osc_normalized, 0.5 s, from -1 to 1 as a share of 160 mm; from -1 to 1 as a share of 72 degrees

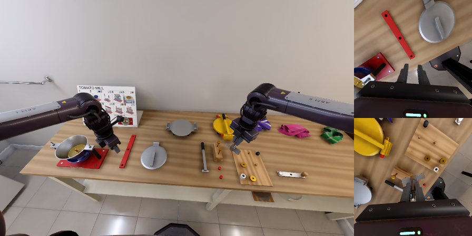R 527 -268 198, 0 0 -100, -83 -56 0, 11. L 453 340 177, 0 -1 -100, -57 -82 0, 24. Base. Head 4 45. Camera 138 7 735, 71 5 -71, 7 -100 0

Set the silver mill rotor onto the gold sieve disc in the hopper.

[0.007, -0.006, -0.004, 0.001, 0.001, 0.000, 1.00, 0.004, -0.008, 0.001, 0.002, -0.001, 0.000, 0.57, 0.131, 0.264, 0.098, 0.000, 0.000]
